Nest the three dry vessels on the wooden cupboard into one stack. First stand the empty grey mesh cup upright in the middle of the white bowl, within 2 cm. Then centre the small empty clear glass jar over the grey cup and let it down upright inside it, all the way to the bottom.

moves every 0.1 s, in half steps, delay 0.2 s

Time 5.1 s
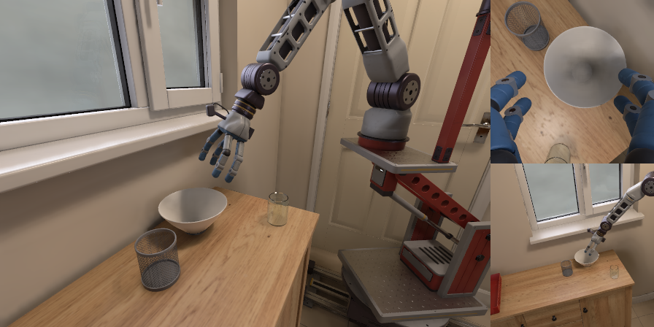C522 R478558383453585477456500590107t518438646i518562646m482562646r482438647e566437428

R455538406493490514500
R459540414493492512500
R466542422493494510500
R474536437494494508500
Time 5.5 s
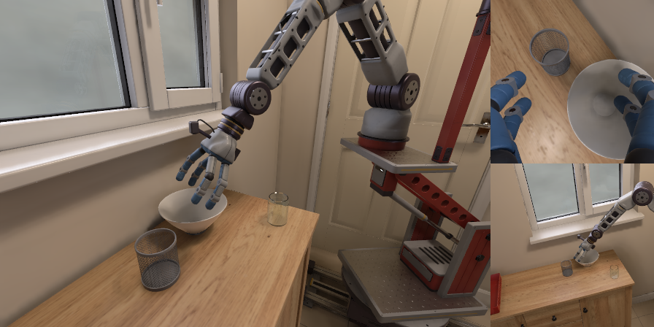C522 R468566362447578468449500586107t518438646i518562646m482562646r482438647e560450418

R479534449496496506500
R486522469496498504500
R495512484498498502500
hold
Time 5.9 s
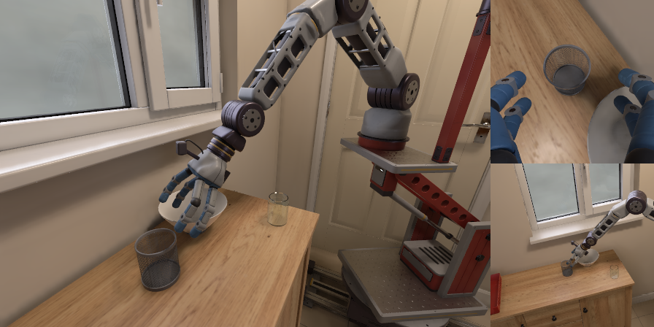C522 R464572353445576465447500585107t518438647i518562646m482562646r482438647e556459412

hold
R500504500t500501500i500499500m500499500r500501500
R489520491t500505500i500496500m500496500r500504500
R477538479t500505500i500495500m500495500r500505500
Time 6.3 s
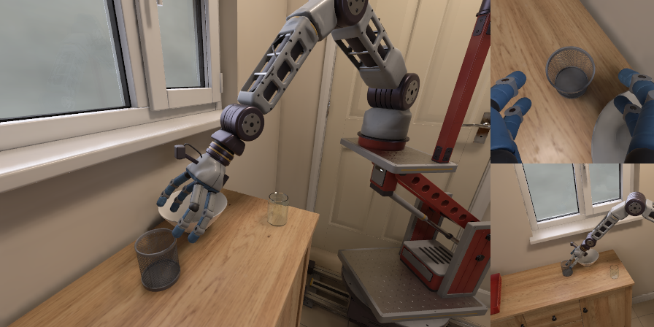C522 R464572352445575465446500584107t518439646i518562646m482562646r482438647e556460412

R470550474i500495500m500495500r500505500
R471550476t500502500i500496500m500496500r500505500
R473544479
R479534485t500502500
